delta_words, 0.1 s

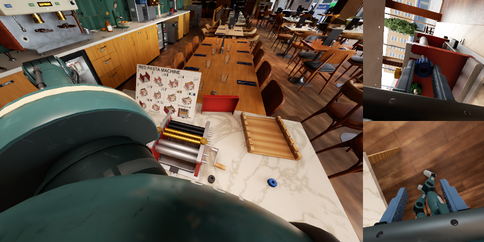R 451 318 -248, -2 100 -2, -23 -3 -97, 59. L -174 452 298, 95 0 -31, 0 100 0, 29. Base. Head 48 46. Camera 571, 0 72 69, 100 0 0

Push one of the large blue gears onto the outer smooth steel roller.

R right 0 L right 3 down 1 near 1 tipaway 1 ccw 1 close 29 B500500500 E499500
